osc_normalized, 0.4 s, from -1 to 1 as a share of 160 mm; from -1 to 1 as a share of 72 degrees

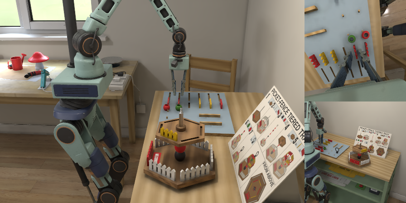R 439 125 101, 0 0 -100, -100 -1 0, 24. Base. Camera 446 -1336 701, -9 91 -41, 100 9 -2

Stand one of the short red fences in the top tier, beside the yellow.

[0.016, 0.074, -0.094, 0.001, 0.005, -0.010, 0.65, 0.000, 0.000, 0.000]
